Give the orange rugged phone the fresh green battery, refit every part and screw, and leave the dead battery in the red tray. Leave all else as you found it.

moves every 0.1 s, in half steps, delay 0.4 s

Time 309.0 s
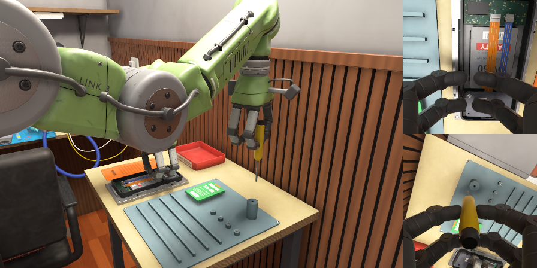C520 R525555395500600500447500415011t519486630i518513631m482506630r482494630e478522338 L471591423494600496447500585006t518511631i518489630m482489630r482511630e407532388

R508474514
hold
R498498496
R498498496500500498500
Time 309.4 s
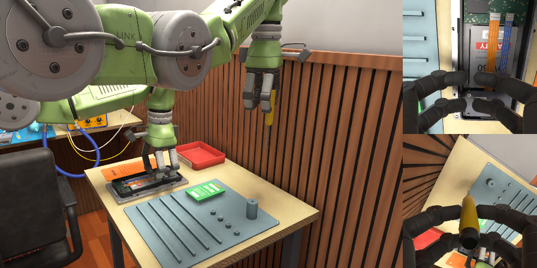C520 R532541406499600499460499408011t519486630i518513631m482506630r482494630e486506349 L471591424494600496447500585006t518511631i518489630m482489630r482511630e407532388

R498498498
hold
hold
hold
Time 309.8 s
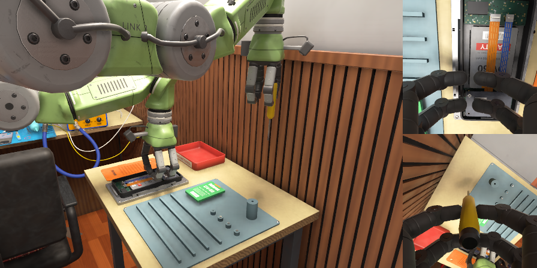C520 R532539407499600500461500408011t519486630i518513631m482506630r482494630e487503350 L471591423494600496447500585006t518511631i518489630m482489630r482511630e407532388

L498508498
L498516498
L500516498
L500510500
hold
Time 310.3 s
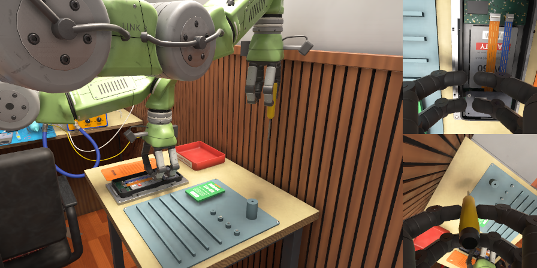C520 R532539407500600500461500408011t519486630i518513631m482506630r482494630e487503351 L471591423494600496447500585006t518511631i518489630m482489630r482511630e407532388

hold
hold
Lt500495500i500505500m500505500r500495500
hold
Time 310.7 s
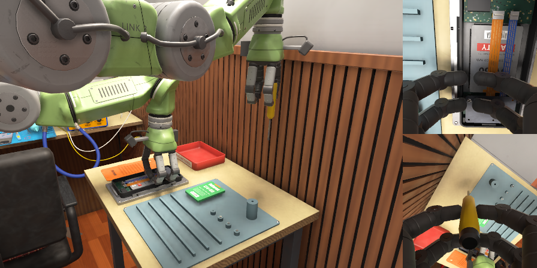C520 R532539407500600500461500408011t519486630i518513631m482506630r482494630e487503351 L471594423494600496447500585006t518511631i518489630m482489630r482511630e407533388

Lt500495500i500505500m500505500r500495500
Lt500501500i500501500m500501500r500499500
Lt500499498i500504497m500504497r500496497
Li500502498m500503498r500497498
Lt500496497i500507496m500508495r500492495
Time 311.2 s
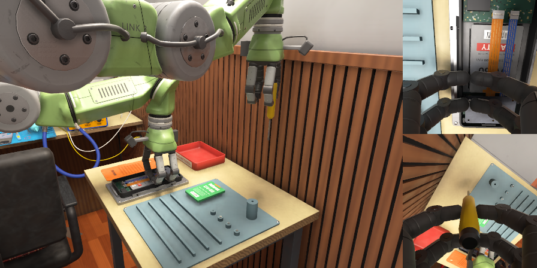C520 R532539407500600500461500408011t519486630i518513631m482506630r482494630e487503351 L471594423494600496447500585000t518507631i518493631m482492631r482508631e407533388

Lt500496497i500507495m500509494r500491494
Lt500499500i500501499m500503498r500497498
L498496498
L498492498
L498490498
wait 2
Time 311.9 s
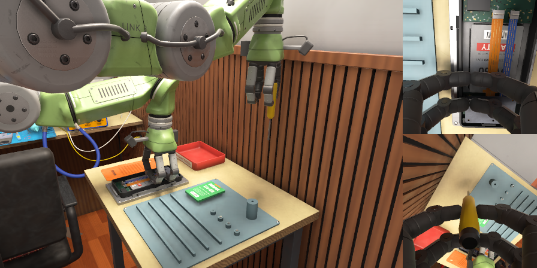C520 R532539407500600500461500408011t519486630i518513631m482506630r482494630e487503351 L471594423494600496447500585000t518507630i518494629m482492631r482508631e407533388

hold
hold
hold
L506488490
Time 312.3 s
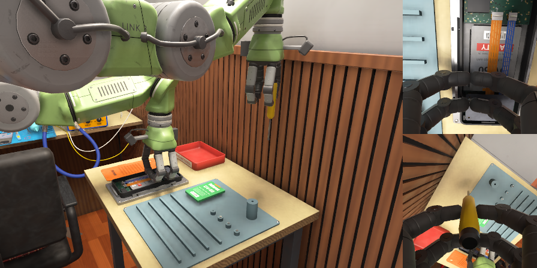C520 R532539407500600500461500408011t519486630i518513631m482506630r482494630e487503351 L471593423494600496447500585000t518507630i518494629m482492631r482508631e407532388

L519480478
L539486455
L556498433
L564502422
L566500420500500500500
L566502422
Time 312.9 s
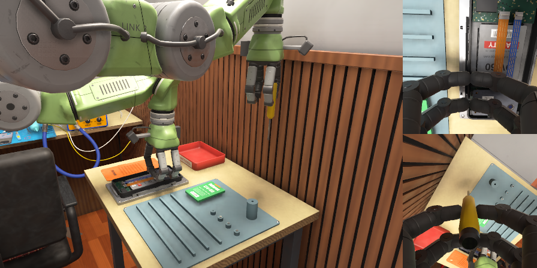C520 R532539407500600500461500408011t519486630i518513631m482506630r482494630e487503351 L474591421494600496447500585000t518507630i518494629m482492631r482508631e408532387

L562502428
L550502439
L539502453
L531502463
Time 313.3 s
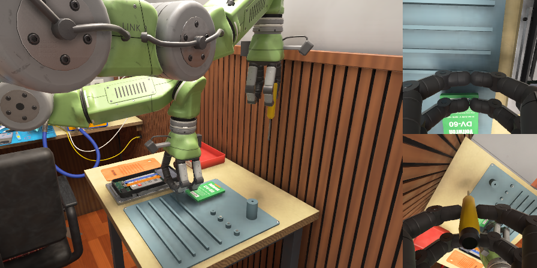C520 R532539407500600500461500408011t519486630i518513631m482506630r482494630e487503351 L488591404493600497447499585000t518507630i518494629m482492631r482508631e416531385

L523504471
L512510482
L504514492
hold
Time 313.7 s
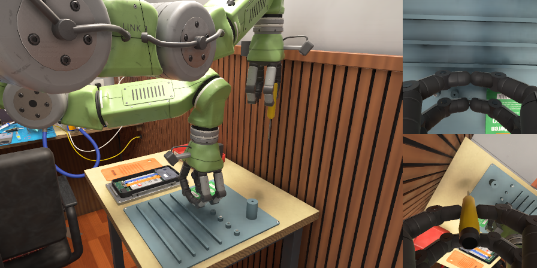C520 R532539407500600500461500408011t519486630i518513631m482506630r482494630e487503350 L499592392493600497447499585000t518507630i518494629m482492631r482508631e427528381

hold
L498498500
hold
hold
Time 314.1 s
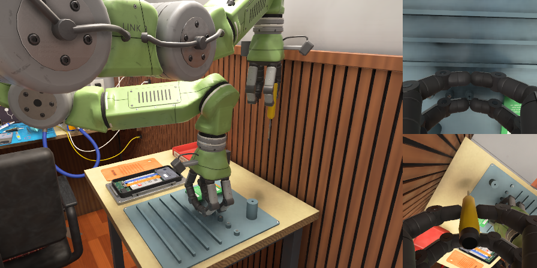C520 R532539407500600500461500408011t519486630i518513631m482506630r482494630e487503350 L501595389493600496447499585000t518507630i518494629m482492631r482508631e428528380

hold
hold
L498502500
L498504498
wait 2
L496500500
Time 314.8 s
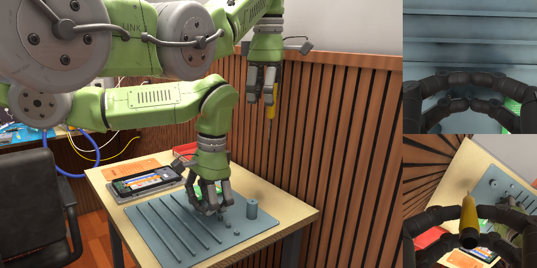C520 R532539407500600500461500408011t519486630i518513631m482506630r482494630e487503350 L501595389494600496447500585000t518507630i518494629m482492631r482508631e428528380

L498500500
L498500500
L500500500
Ri501485491 L498502500
hold
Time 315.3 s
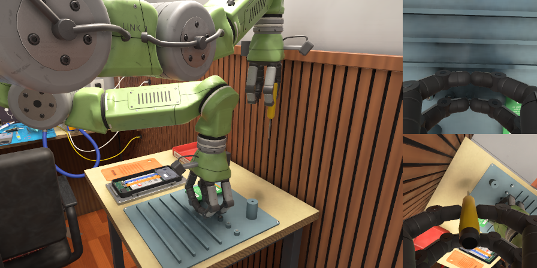C520 R532539407500600500461500408011t519486630i518513631m482506630r482494630e487503350 L501595389494600496447500585000t518507630i518494629m482492631r482508631e428528380

L496502500
hold
hold
hold
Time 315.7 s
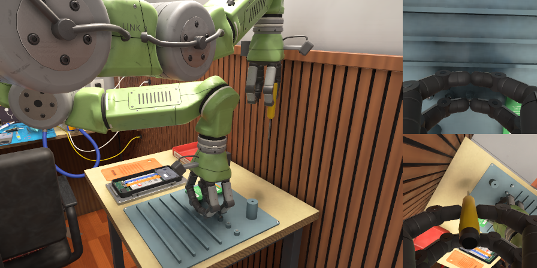C520 R532539407500600500461500408011t519486630i518513631m482506630r482494630e487503350 L501596389494600496447500585000t518507630i518494629m482492630r482508630e429528380

hold
hold
hold
L498498498
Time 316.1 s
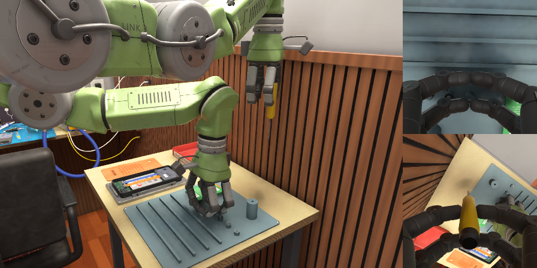C520 R532539407500600500461500408011t519486630i518513631m482506630r482494630e487503351 L501596389494600497447500585000t518507630i518494629m482492630r482508630e429528380

L498494498
L498492500
hold
hold
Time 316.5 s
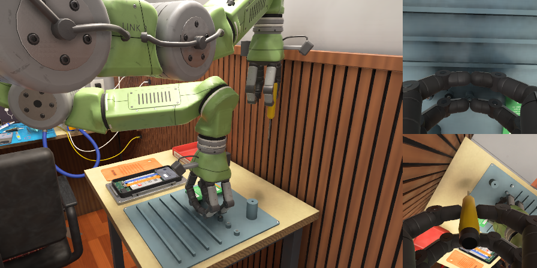C520 R532539407500600500461500408011t519486630i518513631m482506630r482494630e487503351 L501596389494600497447500585000t518507630i518494629m482492630r482508630e429528380

hold
hold
hold
hold
hold
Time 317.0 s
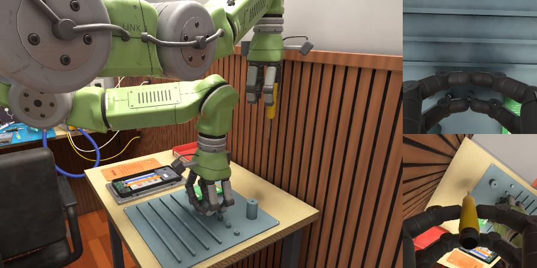C520 R532539407500600500461500408011t519486630i518513631m482506630r482494630e487503350 L501595389494600496447500585000t518507630i518494629m482492630r482508630e429528380

L496500498
L496504498
hold
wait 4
L498500500
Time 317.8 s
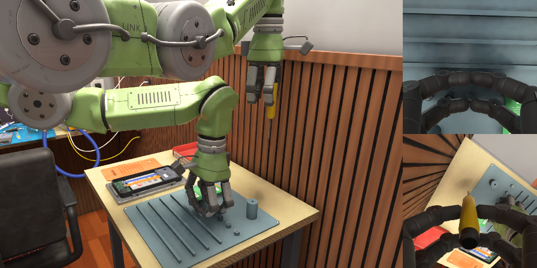C520 R532539407500600500461500408011t519486630i518513631m482506630r482494630e487503350 L501596389494600496447500585000t518507630i518494629m482492630r482508630e428528380

hold
L498500500
L498502500
hold
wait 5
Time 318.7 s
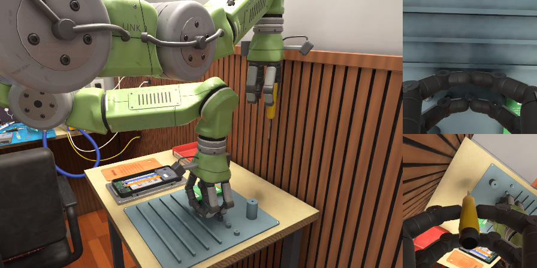C520 R532539407500600500461500408011t519486630i518513631m482506630r482494630e487503350 L501596389494600496447500585000t518507630i518494629m482492630r482508630e429529380

L498500498
L498502498
hold
hold
hold
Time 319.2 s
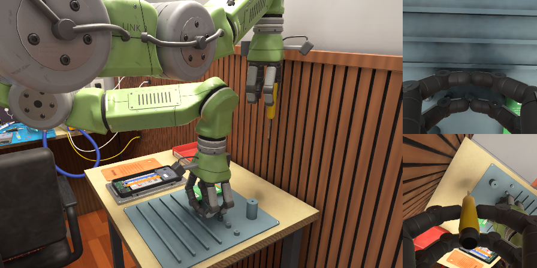C520 R532539407500600500461500408011t519486630i518513631m482506630r482494630e487503350 L501596389494600496447500585000t518507630i518494629m482492630r482508630e428529380

L498498500
hold
hold
hold
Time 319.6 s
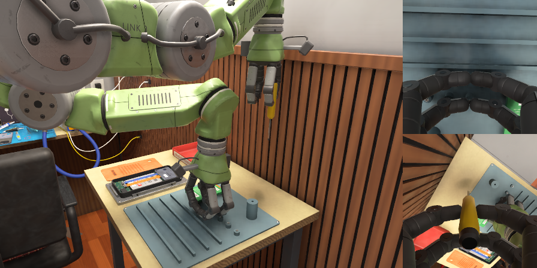C520 R532539407500600500461500408011t519486630i518513631m482506630r482494630e487503350 L501596389494600496447500585000t518507630i518494629m482492630r482508630e429529380

L498500500
L498502500
hold
hold
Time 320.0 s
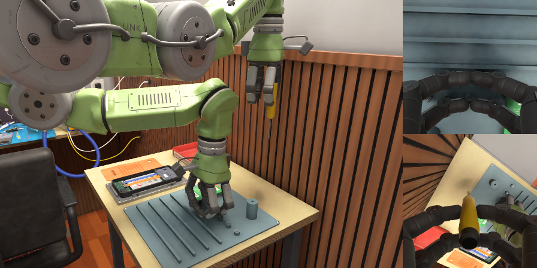C520 R532539407500600500461500408011t519486630i518513631m482506630r482494630e487503350 L501596389494600496447500585000t518507630i518494629m482492630r482508630e429529380

hold
hold
hold
Lt500501500i500501500m500502499r500498499
Lt500503500i500497500m500499499r500501499
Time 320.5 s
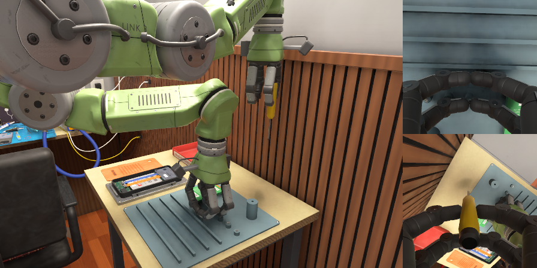C520 R532539407500600500461500408011t519486630i518513631m482506630r482494630e487503350 L501597389494600496447500585000t518507630i518494629m482492630r482508630e429529380

Lt500506501i500493501m500495500r500505500
Lt500506501i500492501m500494501r500506501
Lm500494501r500505501
Lt500502500r500503500
Li500499500
Lr500501500
L498490498
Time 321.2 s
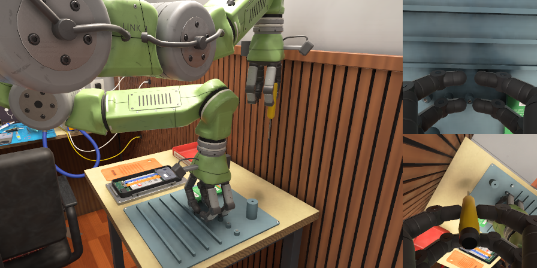C520 R532539407500600500461500408011t519486630i518513631m482506630r482494630e487503351 L501597389494600496447500585010t518513631i518487630m482488631r482512631e429529380

L498472498
L494462508502512498500
L485462526502534496500
L477472543502556494500
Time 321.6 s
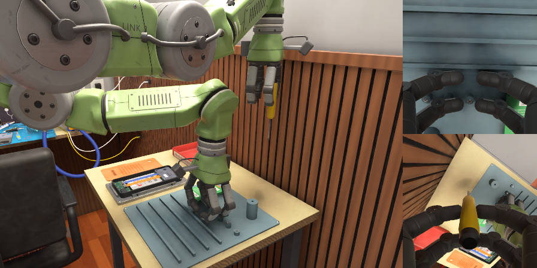C520 R532539407500600500461500408011t519486630i518513631m482506630r482494630e487503350 L501597389494600496447500585013t518514631i518485631m482485631r482514630e429529380

L469482555502574492500
L462490561502584490500
L460492565500586490500
Re502502502 L460492565498586490500e462496519
